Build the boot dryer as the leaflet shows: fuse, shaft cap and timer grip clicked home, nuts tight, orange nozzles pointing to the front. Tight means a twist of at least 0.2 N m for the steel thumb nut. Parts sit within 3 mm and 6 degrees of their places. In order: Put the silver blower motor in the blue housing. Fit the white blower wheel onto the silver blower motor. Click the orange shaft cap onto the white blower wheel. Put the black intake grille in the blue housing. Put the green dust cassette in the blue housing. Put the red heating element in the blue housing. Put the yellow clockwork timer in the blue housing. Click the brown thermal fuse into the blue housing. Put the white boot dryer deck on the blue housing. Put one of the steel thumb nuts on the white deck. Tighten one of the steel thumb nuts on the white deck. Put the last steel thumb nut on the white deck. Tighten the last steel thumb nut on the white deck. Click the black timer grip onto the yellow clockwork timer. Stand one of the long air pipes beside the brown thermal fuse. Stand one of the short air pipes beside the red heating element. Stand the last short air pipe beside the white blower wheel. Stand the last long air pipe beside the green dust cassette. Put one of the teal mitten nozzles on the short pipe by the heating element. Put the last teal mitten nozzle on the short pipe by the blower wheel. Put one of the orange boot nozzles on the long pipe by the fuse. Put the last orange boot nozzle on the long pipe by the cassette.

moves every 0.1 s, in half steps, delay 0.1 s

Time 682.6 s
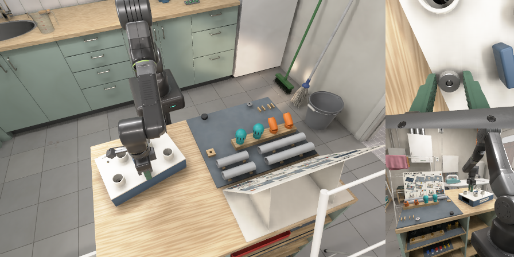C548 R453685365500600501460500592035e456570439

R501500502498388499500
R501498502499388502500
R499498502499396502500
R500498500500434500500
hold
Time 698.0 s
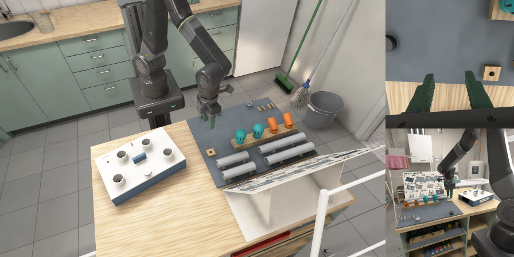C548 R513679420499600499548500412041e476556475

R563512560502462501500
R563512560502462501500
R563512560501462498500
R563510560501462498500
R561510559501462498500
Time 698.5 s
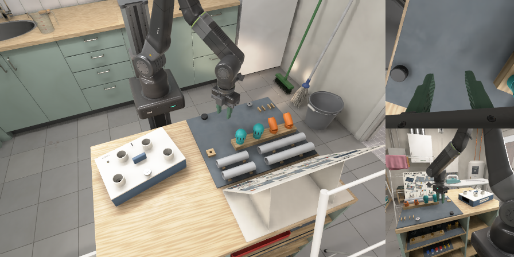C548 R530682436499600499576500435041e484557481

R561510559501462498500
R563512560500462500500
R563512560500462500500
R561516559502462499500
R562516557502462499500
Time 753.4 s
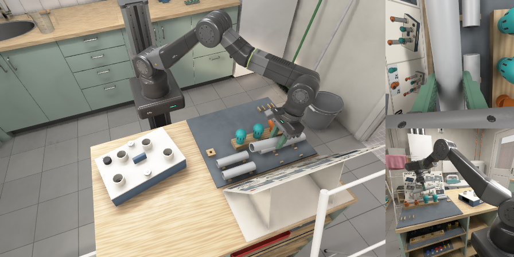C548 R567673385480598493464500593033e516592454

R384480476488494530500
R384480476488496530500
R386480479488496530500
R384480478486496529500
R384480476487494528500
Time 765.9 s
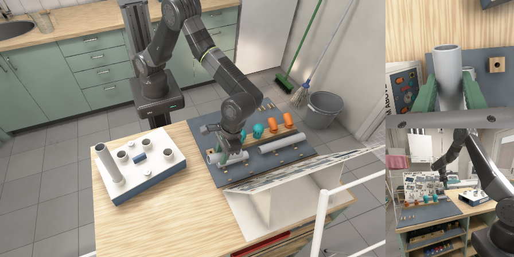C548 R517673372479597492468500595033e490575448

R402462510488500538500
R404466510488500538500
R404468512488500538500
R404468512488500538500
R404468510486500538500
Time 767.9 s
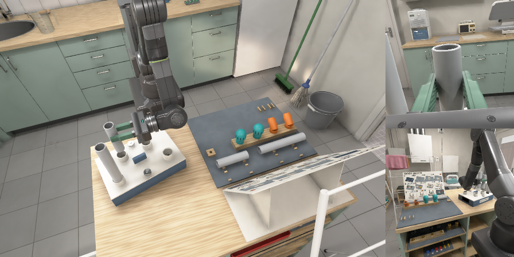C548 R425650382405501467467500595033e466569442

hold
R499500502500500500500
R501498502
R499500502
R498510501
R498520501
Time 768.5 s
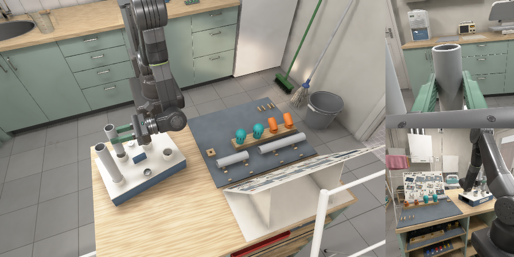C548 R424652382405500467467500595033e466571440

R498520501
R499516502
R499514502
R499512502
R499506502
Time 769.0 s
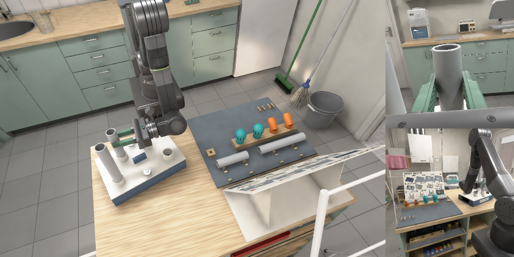C548 R424657382405500467467500595033e467574436

R499502502502500501500
hold
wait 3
R501500502
hold
hold
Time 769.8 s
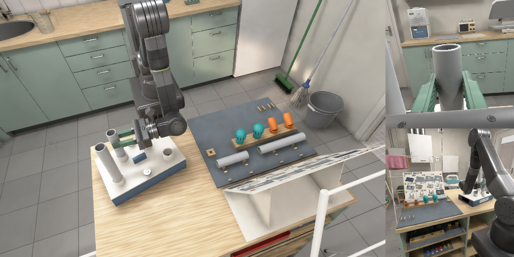C548 R424658382405500467467499595033e468575435

hold
R499516502
R499532502
R499532502
R499522502
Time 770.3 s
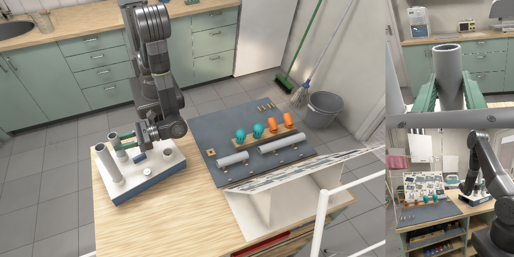C548 R424663382405500467467499595033e469578433

R499510502
hold
R499502502
hold
R499502502500500500511
R499500502
R499498502
hold
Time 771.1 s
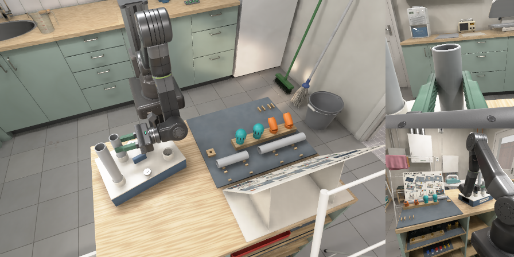C548 R424664382405499467467500595033e469580431

R499498502
hold
hold
hold
hold
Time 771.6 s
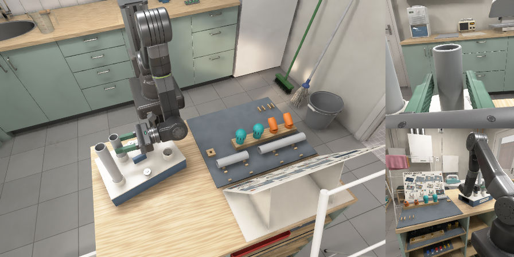C548 R424664382405500467467499595044e469580431

R541498517
R580496527501500498500
R583484522504500486500
R564476506508502475504
R558486501510502468500
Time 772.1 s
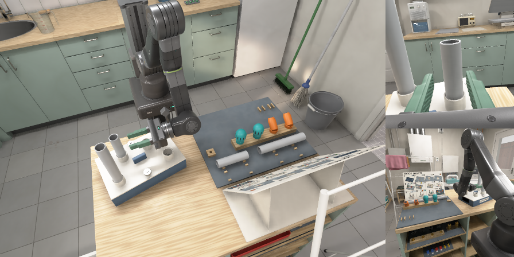C548 R438662386406506467467500595044e478577437

R560506499511500464500
R565516498511500464500
R565518498511500464500
R564520500511500464500
R564520500511500464500
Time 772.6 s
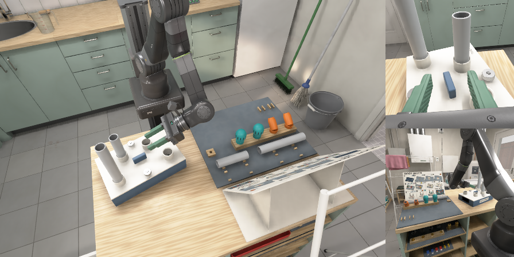C548 R455665385413540471468500595048e481569450

R564520500511500464500
R564518500511500464500
R566516501513500464500
R566518501513500464500
R566518501511500464500
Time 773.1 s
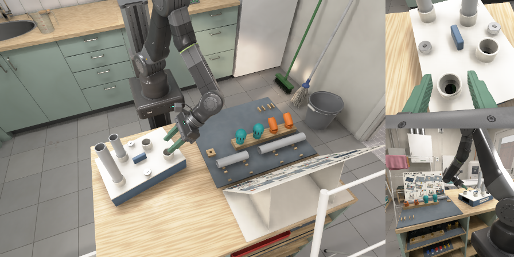C548 R473670385431569477468499595048e482566455

R568516501511500464500
R568516501511500464500
R568516501511500464500
R568516501511500464500
R568514501511500464500
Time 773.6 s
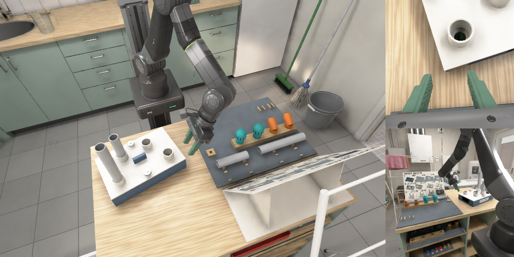C548 R492675385457589486468500595048e483566457

R568514501511500464500
R568514501511500464500
R568512501513500464500
R568510501513500464500
R568510499511500464500
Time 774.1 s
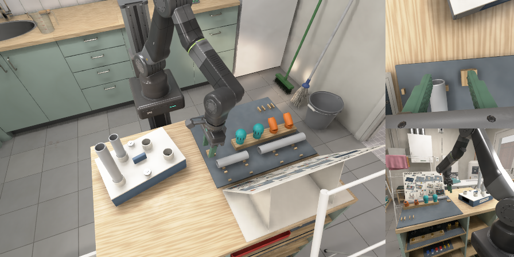C548 R511679384489599497468499595048e484567455

R568510501511500464500
R564510502511500466500
R558508501510500468500
R543504501508500475500
R529502501506500483500
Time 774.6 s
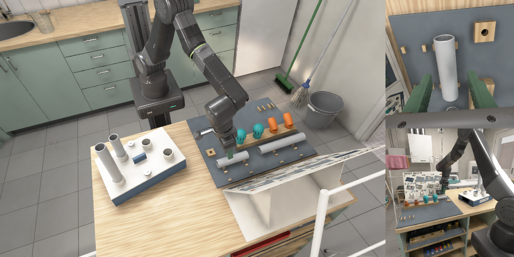C548 R528682384519598507468500595048e485571450

R514500502
hold
hold
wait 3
R497500503
hold
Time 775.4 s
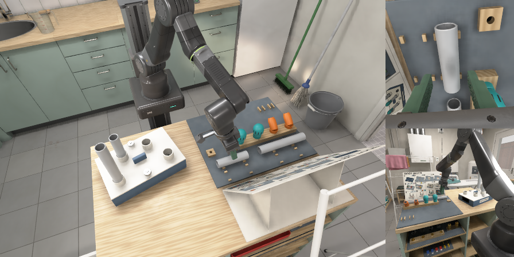C548 R531682384524597509468500595048e485572449

R498498501
hold
hold
R509526504
R518554509
R516562508
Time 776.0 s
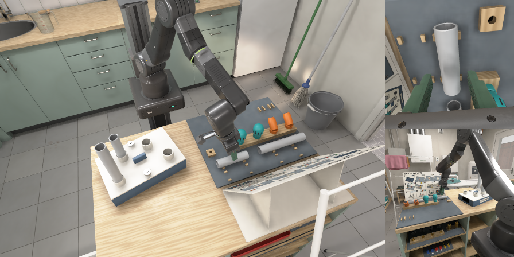C548 R532686385524597509468500595048e486573448

R505550503
R498538501
R498528501
R498514501
hold
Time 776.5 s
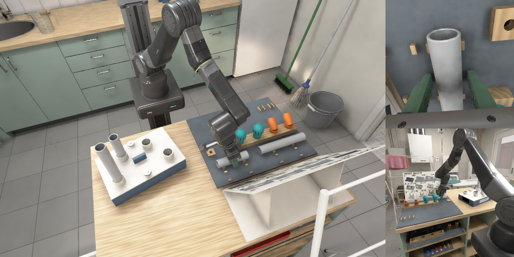C548 R534698385524597509468499595048e490578444

hold
R498498501498500499471
hold
hold
R500498500
hold
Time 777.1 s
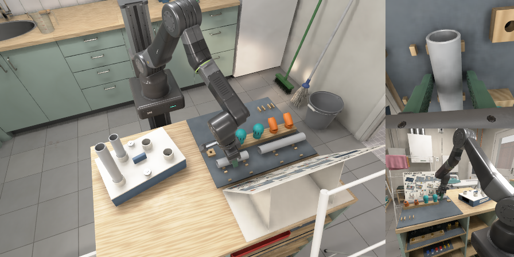C548 R534698385524597508468500595035e491578444

hold
hold
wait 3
R498482501
R495464503
R481444503498500508500
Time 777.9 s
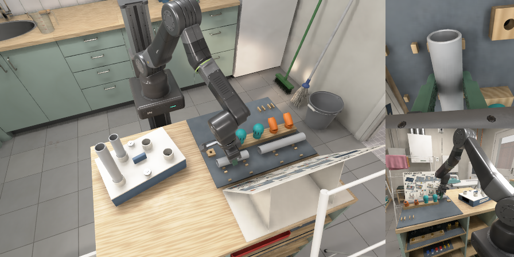C548 R534696385524597508468500595033e490578444

R461432506495500517500
R442434508491500527500
R427446510489500534500
R421456509488500538500
R421462510486500538500
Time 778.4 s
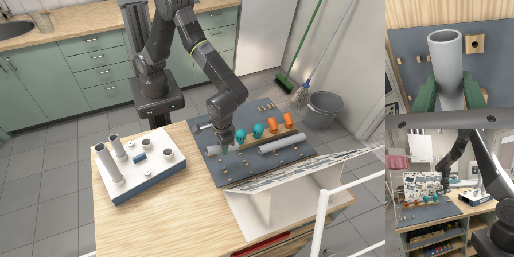C548 R521680387503600501468500595033e485569453

R421468510486500538500
R421472510488500538500
R421472510488500538500
R421474510488500538500
R420472512488500540500
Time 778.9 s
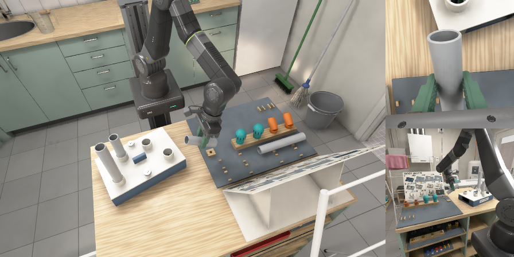C548 R500672389469595489468500595033e482563460

R421472510486500540500
R421472510486500538500
R421470510488500538500
R423470511488500538500
R424470513488500538500
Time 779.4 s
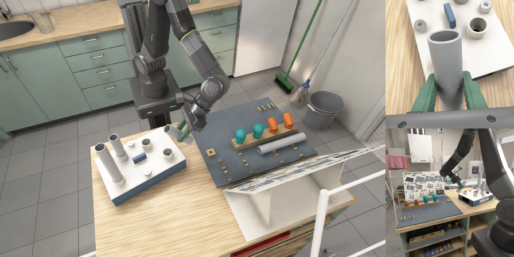C548 R479664391439576479468500595033e479561464

R424470513488500538500
R425472511486500538500
R425474511486500538500
R427476512489500536500
R431480511489500534500
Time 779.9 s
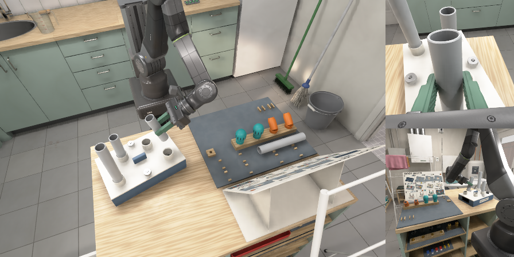C548 R459657394417548472468500595033e478561463

R437488511490500532500
R452500508492500525500
R469510507494500515500
R484510504496500507500
hold
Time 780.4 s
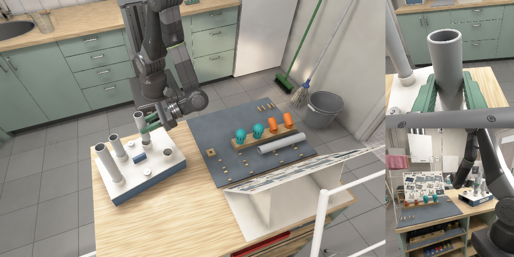C548 R446657396409526469467500595033e478564457

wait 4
R499498502
hold
hold
R498512501499502502500
R496522501
R496524501
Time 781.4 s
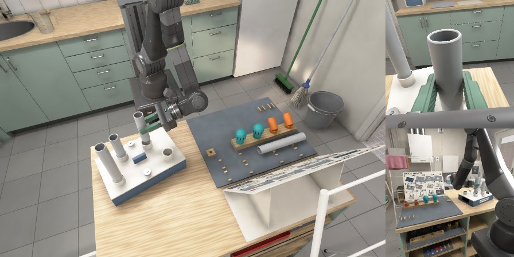C548 R446658396408526469468500595033e478565455

R497518503
R498514501
R499512502
hold
R499502502
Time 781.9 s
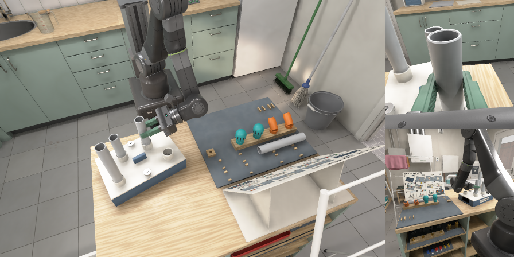C548 R446663396408525469468500595033e481568451

hold
hold
R499516502
R499532502
R500532500
R499522502
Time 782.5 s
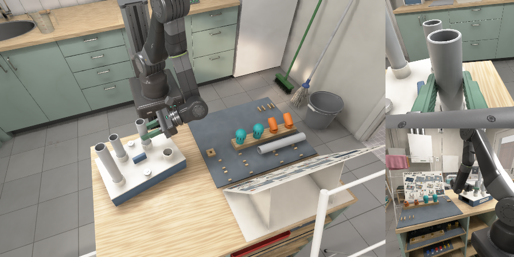C548 R446667396408525469468500595033e482570449

R499512502
hold
hold
R499502502502500499511
R499500502
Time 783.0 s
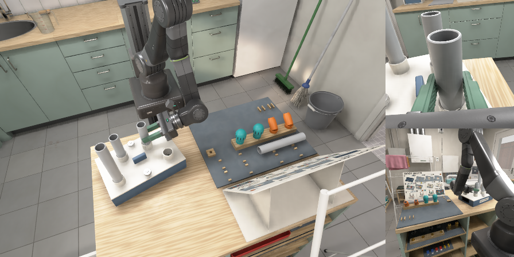C548 R446669396408525469468500595033e484572447

hold
R499498502
hold
hold
R498498501
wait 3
R540492514
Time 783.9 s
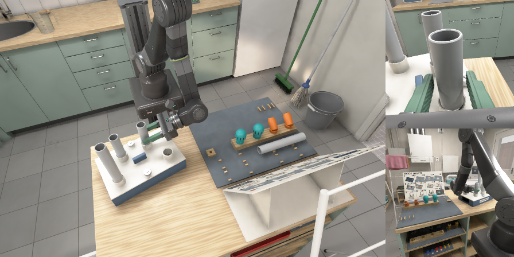C548 R446670396408526469468499595044e483572447

R580486527501500498500
R599474524504500486500
R596468511509500473504
R598478505511500466500
R605494502511500464500
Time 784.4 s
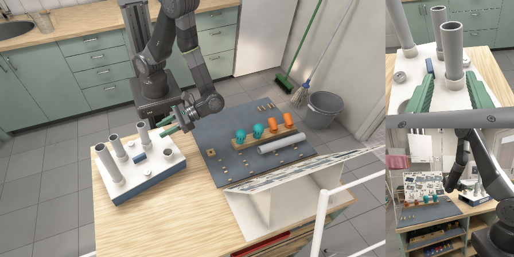C548 R465665400411535470468499595044e489568458

R609504501512500462500
R609506503514500462500
R609506503514500462500
R611508504512500462500
R611508504512500462500
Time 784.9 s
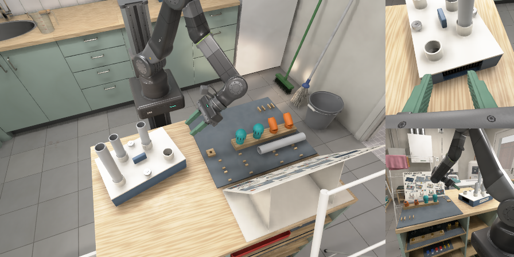C548 R494665400429566476468499595048e492566466

R609506503512500462500
R609506503512500462500
R611506504512500462500
R611504504512500462500
R611504504514500462500
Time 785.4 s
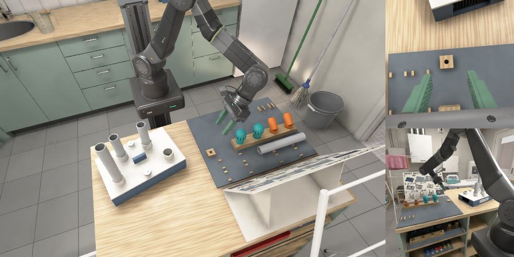C548 R525667401456588485468500595048e496568467

R610504506514500460500
R610504506512500460500
R611502504512500462500
R613504504512502462500
R611512504512502462500
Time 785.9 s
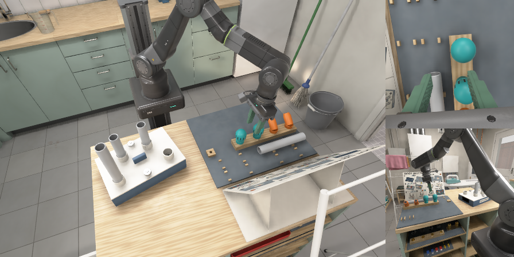C548 R556668402489599496467500594048e502573465

R609522503512500462500
R597538502513500466500
R580550502509500471500
R549552500505502481500
R520544501503502490500
